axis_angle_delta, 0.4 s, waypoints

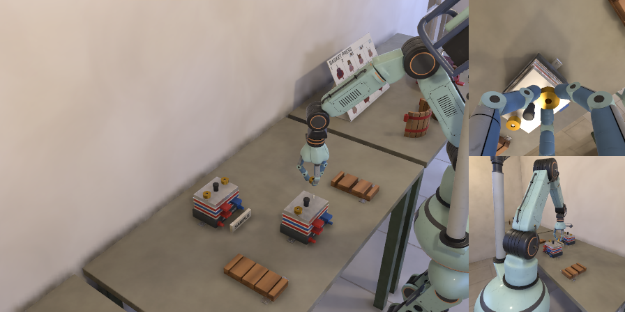R 406 240 165, 1 -1 -100, -97 -26 -1, 22, tips 0 -17 146, 17 10 146, -17 10 146. Base. Camera -301 1522 1269, 52 -63 -57, -78 -62 -2

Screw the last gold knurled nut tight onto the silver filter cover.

position: -1.9 2.0 -0.2; rotation: 0.12 0.04 0.99 7.9; gripper: 0.7; thumb: 0.0 1.3 -0.5; index: -1.6 -0.8 -0.8; middle: 1.6 -1.0 -0.8
base: 0.0 0.0 0.0
